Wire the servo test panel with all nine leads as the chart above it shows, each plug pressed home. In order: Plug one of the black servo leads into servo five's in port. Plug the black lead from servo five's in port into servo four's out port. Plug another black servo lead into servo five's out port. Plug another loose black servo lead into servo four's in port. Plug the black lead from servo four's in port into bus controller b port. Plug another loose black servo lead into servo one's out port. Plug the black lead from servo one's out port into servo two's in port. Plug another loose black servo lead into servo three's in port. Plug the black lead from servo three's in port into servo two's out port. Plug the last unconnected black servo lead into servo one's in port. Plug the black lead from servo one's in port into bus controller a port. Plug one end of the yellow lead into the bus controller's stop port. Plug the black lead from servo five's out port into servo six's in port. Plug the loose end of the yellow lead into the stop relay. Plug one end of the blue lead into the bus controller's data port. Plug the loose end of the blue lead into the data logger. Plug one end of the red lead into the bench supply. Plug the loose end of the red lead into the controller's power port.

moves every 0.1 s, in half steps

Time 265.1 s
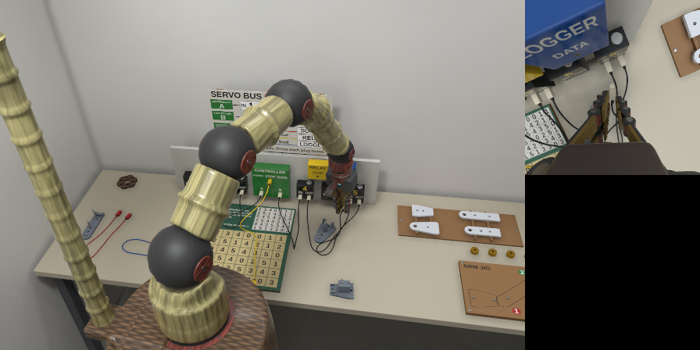C539 R555791563510598516586500449012e507645494

R446498529500462500500
R445500530500462500500
R447506534500466500500
R459512532502474501500
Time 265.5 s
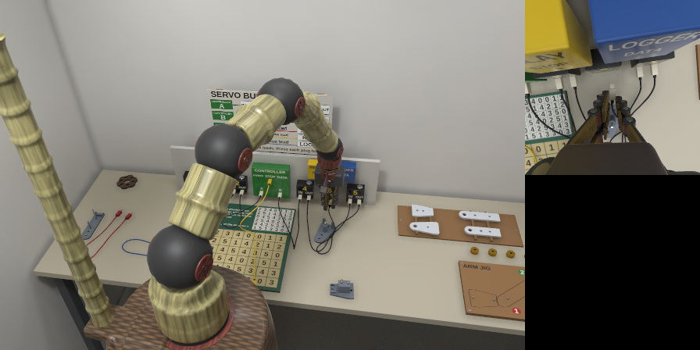C539 R544792570505598517596499473012e503646497

R472516527502484501500
R489514516
R498510511
R499504504500500500500
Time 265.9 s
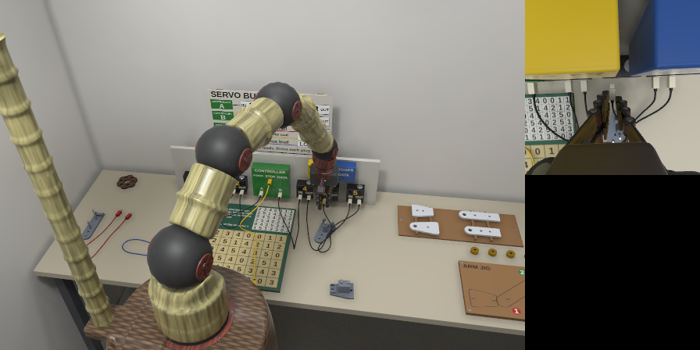C539 R541796575504598518598500480012e501650500

hold
hold
R498496499
hold
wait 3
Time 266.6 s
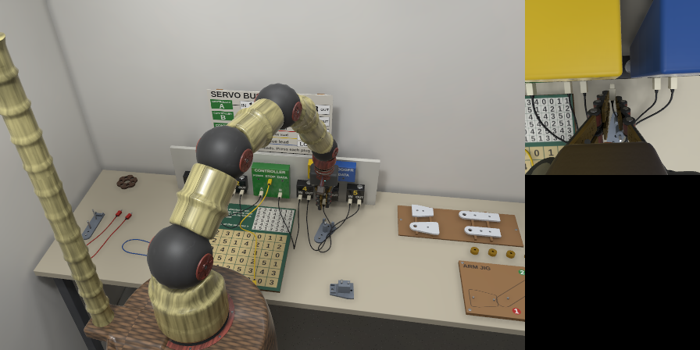C539 R541797575504598518598500480012e501651500

R501496498
hold
hold
hold
R498496503500498500500
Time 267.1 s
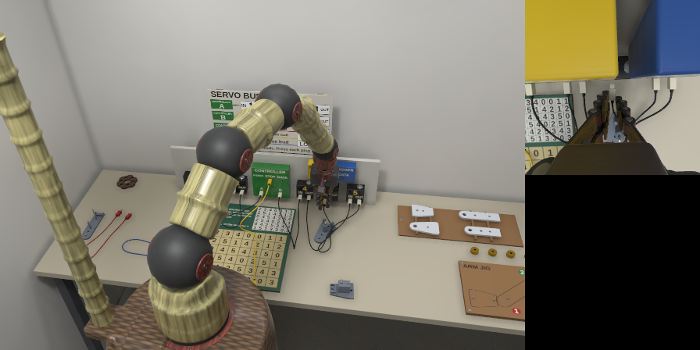C539 R541797575504598518598500480012e502651500

R500496507500494500500
R502496511
R502496511
R501496513
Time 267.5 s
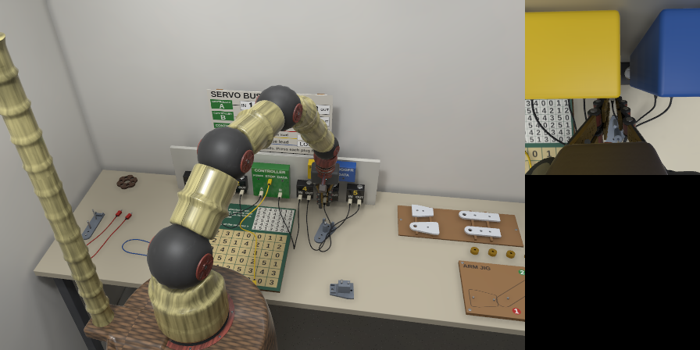C539 R542797577503598518599500483012e502653501

R501496513
R501496516
R504496519
R504496519
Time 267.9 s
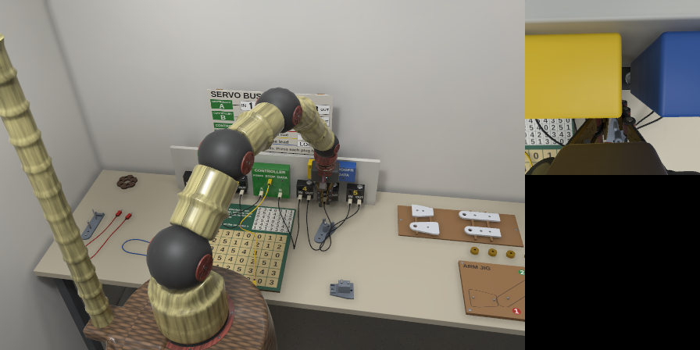C539 R542797579503599517599500483012e502655502

hold
R503496507
R501496503
R500496500
